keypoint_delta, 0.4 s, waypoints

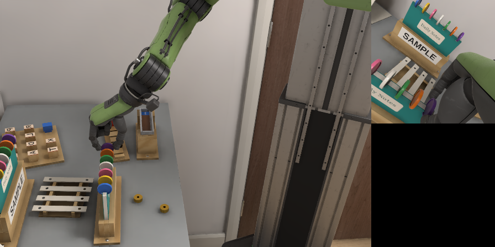R -165 643 881, -4 100 2, -99 -3 -15, 16, tips 14 24 124, 15 67 126, 6 44 66, -10 42 59. Base. Camera 787, 3 54 84, 100 -5 0

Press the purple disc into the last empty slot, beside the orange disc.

R501494501502501499493500497t500496500i500504500m500500499r500500500 B500500500
